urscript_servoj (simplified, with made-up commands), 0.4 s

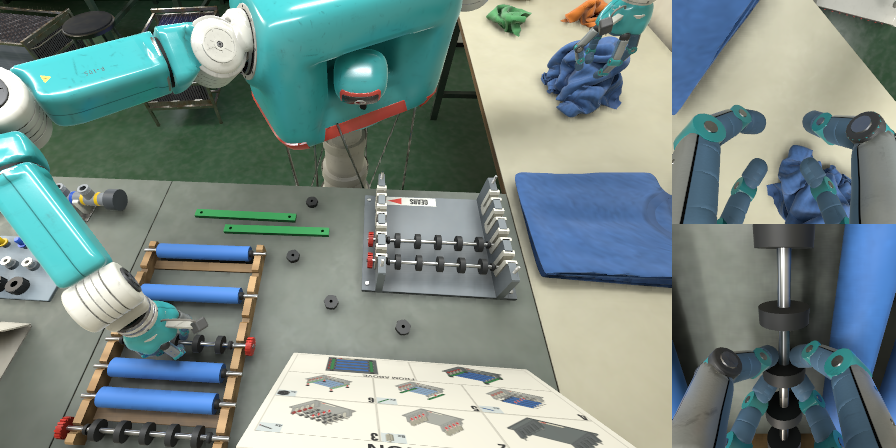R joints 43 97 -66 100 95 -62 90, 367 -549 794, 0 0 -100, 25 -97 0, 16, tips 0 -15 124, 15 0 124, 0 15 124, -15 0 123. L joints 82 115 -70 128 -69 87 -90, 304 441 1001, 1 0 -100, -54 -84 0, 42, tips 0 27 123, 27 0 123, 0 -28 123, -27 0 123. Torso joints 381. Base. Camera 662 -346 1417, -51 24 -83, 46 89 -3
right: servoj([0.7577, 1.6921, -1.1492, 1.7516, 1.6582, -1.0817, 1.5734])
right: rq_move(222)
right: set_thumb([0.000, -0.015, 0.124])
right: set_index([0.015, 0.000, 0.124])
right: set_middle([0.000, 0.015, 0.124])
right: set_ring([-0.015, 0.000, 0.123])
left: servoj([1.4310, 2.0017, -1.2248, 2.2363, -1.2029, 1.5117, -1.5760])
left: rq_move(171)
left: set_thumb([0.000, 0.027, 0.123])
left: set_index([0.027, 0.000, 0.123])
left: set_middle([0.000, -0.028, 0.123])
left: set_ring([-0.027, 0.000, 0.123])
set_torso([0.381])
set_base([0.000, 0.000, 0.0000])

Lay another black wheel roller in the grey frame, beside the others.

right: rq_move(255)
right: set_thumb([0.000, 0.005, 0.112])
right: set_index([-0.011, 0.000, 0.107])
right: set_middle([0.000, -0.013, 0.106])
right: set_ring([0.009, 0.000, 0.107])
left: servoj([1.4309, 2.0025, -1.2249, 2.2365, -1.2028, 1.5113, -1.5766])
left: set_middle([0.000, -0.027, 0.122])
set_base([0.000, 0.000, -0.0002])
